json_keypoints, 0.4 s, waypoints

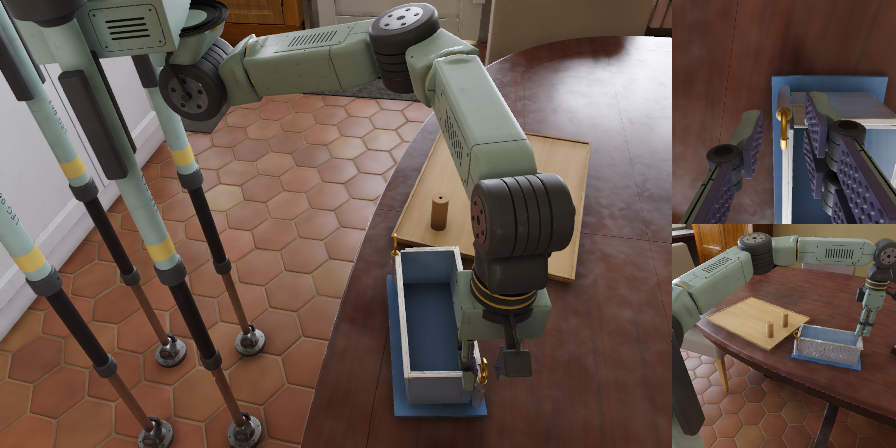R 585 -499 866, 1 0 -100, -100 9 -1, 28. Base. Camera 428 -818 1431, 0 72 -69, 100 -7 -7
{"arm": {"points": [583.9, -499.2, 986.2, 608.5, -500.9, 866.3, 560.8, -496.4, 866.0]}, "base": [0.0, 0.0, 0.000]}

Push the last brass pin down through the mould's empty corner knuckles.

{"arm": {"points": [583.3, -498.3, 1025.1, 607.9, -500.0, 905.2, 560.1, -495.6, 905.0]}}
